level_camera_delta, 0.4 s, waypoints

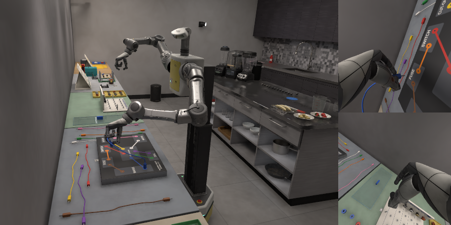R -383 352 2127, 3 100 -7, -92 0 -40, 14, tips 16 29 122, 18 72 124, 7 47 80, -11 43 72. L -288 614 1262, -11 88 -47, 99 7 -9, 0, tips 18 -39 122, 20 -62 124, 7 -48 68, -11 -47 60. Base. Camera 759, 1 32 95, 100 -4 0

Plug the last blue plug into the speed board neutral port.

R500500500501501501501t500499500i500500500m500500500r500500500 L565506530465546513500t505468481i506530478m500501501r500500500 B500500500
